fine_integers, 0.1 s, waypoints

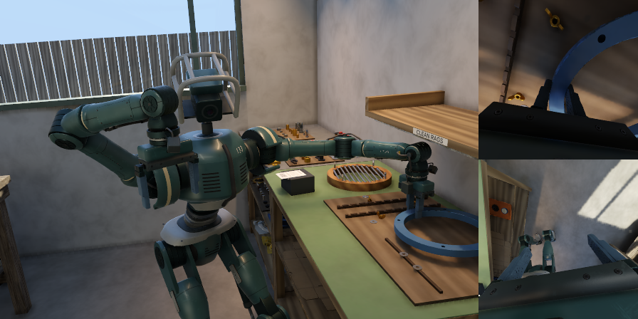R 383 -322 315, 0 0 -100, 0 -100 0, 110. L 511 480 53, 0 1 -100, 94 -34 0, 28. Base. Camera 1128 -664 623, -78 56 -28, 60 80 -7
38348,-32227,31498,31414,-13,-6,11000,51148,47959,5349,-25643,-18086,-104,2794,0,0,0

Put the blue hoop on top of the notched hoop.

38352,-32278,31453,31414,-15,7,11000,41475,47036,6050,-22606,-21956,-119,38,-3,4,0
